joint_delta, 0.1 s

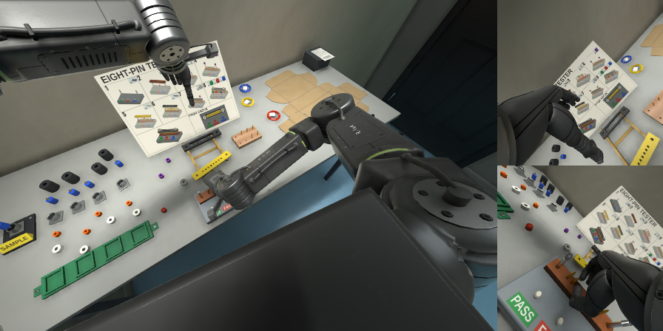R joints 66 31 -112 125 9 -74 94, 383 -19 863, 8 4 -100, 93 35 9, 4, tips 14 27 90, 16 49 88, 5 36 62, -8 34 56, -18 32 50. L joints 111 10 -106 88 74 -71 84, 566 -46 1121, 0 0 -100, -100 0 0, 81, tips 13 10 103, 18 -89 104, 3 -90 105, -11 -90 102, -24 -88 86. Torso joints 780. Base. Camera 115 -28 1434, 47 -21 -86, -40 -92 0

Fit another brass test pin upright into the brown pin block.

R499499498493504505498503t500499501i498506506m500500500r500500500l501500499 L500500500497501500498500
